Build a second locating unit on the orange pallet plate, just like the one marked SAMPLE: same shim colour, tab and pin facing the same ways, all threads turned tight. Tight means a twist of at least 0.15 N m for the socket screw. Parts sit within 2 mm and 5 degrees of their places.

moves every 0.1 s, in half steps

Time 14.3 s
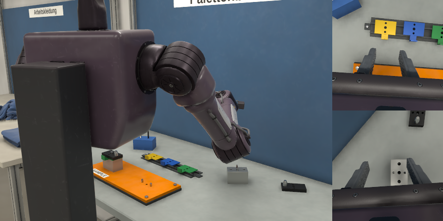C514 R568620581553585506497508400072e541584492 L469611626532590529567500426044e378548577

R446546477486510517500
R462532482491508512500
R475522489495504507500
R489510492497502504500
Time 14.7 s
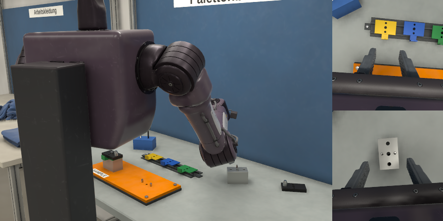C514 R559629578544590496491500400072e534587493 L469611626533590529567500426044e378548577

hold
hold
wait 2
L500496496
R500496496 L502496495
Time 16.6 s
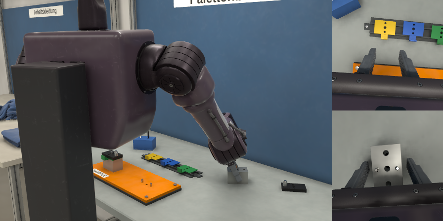C514 R566646577543590496491500400072e540584492 L469611626532590529567500426044e378548577

hold
R500498496500500500460
R501498497500500500460
R501500497500500500460
hold
R501498497500500500460
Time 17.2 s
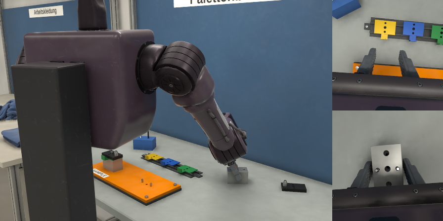C514 R566646577543590496491500400051e540584492 L469611626532590529567500426044e378548577

R501498497500500500460
R501498497500500500490
R501498497500500500490
R501498497500500500490
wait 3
R498476497
R493454495500496500500
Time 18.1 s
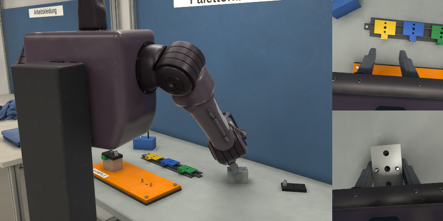C514 R567645577543590495491500400048e540584492 L469611626532590529567500426044e378548577

R473448492502476499500
R451458486502456499500
R442470482500448500500
R438482484500444500500
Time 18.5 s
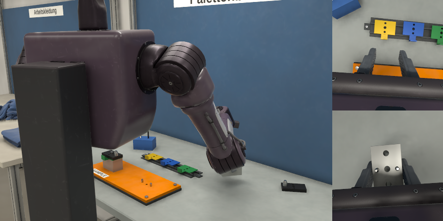C514 R558636575543590508518500402048e538589485 L469611626533590529567500426044e377548577

R437490485500442500500
R436492483500442500500
R437490482500442500500
R435490482500442500500e509504472
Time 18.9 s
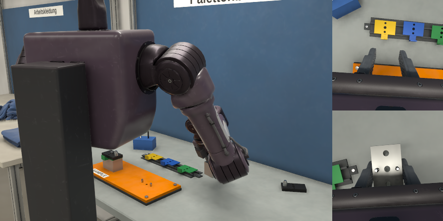C514 R544634572535590526559501419048e539591476 L469611626532590529567500426044e378548577

R432490481499442498500e514500476
R432490481500442500500e519496480
R435490482500442500500e523492485
R435490482500442500500e525488488
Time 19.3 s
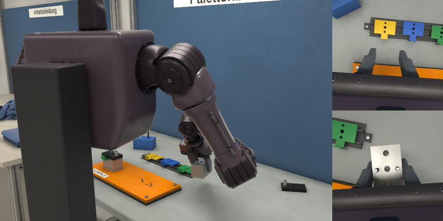C514 R529633568521590539588500452048e543591470 L469611626533590529567500426044e378548577

R434490480500442500500e525486491
R433490478500442500500e521488493
R431490479500442500500e517490497
R430488477500442500500e513490502
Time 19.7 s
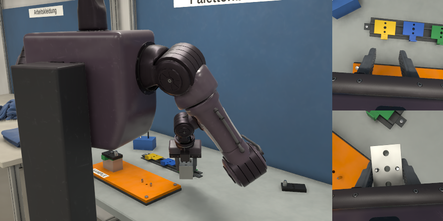C514 R514631564503590544600499495048e547588468 L469611626532590529567500426044e378548577

R432488476500442500500e510492506
R434490477501442502500e507494512
R436490476501444502500e509492520
R439490477500448500500e519480530
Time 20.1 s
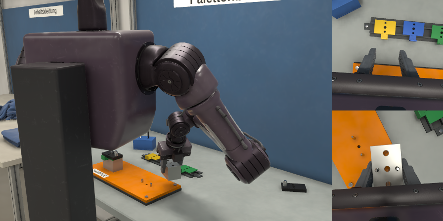C514 R499630559483590541592500538048e549587469 L469611626532590529567500426044e378548577

R450490480500456500500e523474533
R462492485500466500500e522474531
R472494486500474500500e520476528
R478494489501480502500e517478522
